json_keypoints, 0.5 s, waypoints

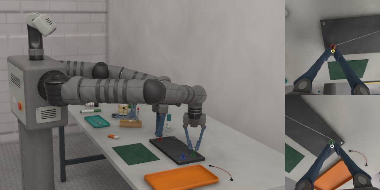R 624 -381 911, 5 0 -100, 74 -68 3, 11. L 588 -145 905, -7 0 -100, -35 -94 2, 11. Camera -436 -1608 1585, 51 82 -26, 85 -53 3
{"right": {"points": [618.6, -381.5, 1030.5, 612.7, -370.5, 910.1, 635.8, -391.8, 911.2]}, "left": {"points": [596.6, -144.8, 1024.4, 582.4, -159.4, 905.1, 593.4, -130.0, 904.3]}}

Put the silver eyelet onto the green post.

{"right": {"points": [619.6, -381.4, 1028.9, 618.4, -374.8, 908.6, 633.2, -388.2, 909.4]}, "left": {"points": [596.7, -145.6, 1020.4, 583.9, -155.1, 901.1, 590.7, -136.3, 900.5]}}
